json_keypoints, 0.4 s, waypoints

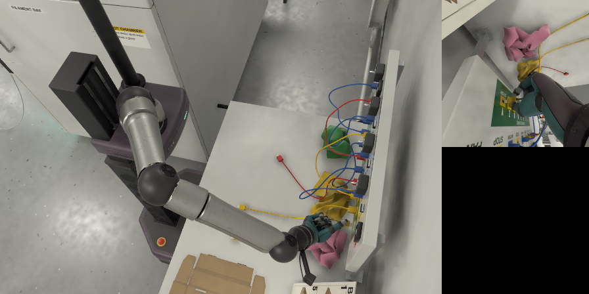R 718 -138 205, 79 61 -7, -26 24 -94, 0, tips 10 37 124, 17 57 126, 7 45 63, -10 43 56, -22 41 51. Base. Camera 635 -531 1276, -27 45 -85, 94 30 -14
{"arm": {"points": [623.6, -211.8, 212.6, 720.6, -140.4, 214.0, 715.3, -135.7, 195.3], "thumb": [10.2, 36.6, 123.8], "index": [17.5, 56.6, 126.1], "middle": [6.7, 45.4, 62.6], "ring": [-10.0, 42.9, 56.0], "little": [-21.7, 41.4, 51.3]}, "base": [0.0, 0.0, 0.000]}

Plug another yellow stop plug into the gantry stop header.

{"arm": {"points": [632.7, -211.8, 212.7, 729.7, -140.5, 214.1, 724.4, -135.8, 195.4], "thumb": [16.2, 51.2, 119.3], "index": [19.0, 39.9, 119.9], "middle": [6.7, 45.5, 62.6], "ring": [-10.1, 43.2, 55.8], "little": [-21.0, 40.5, 52.0]}}
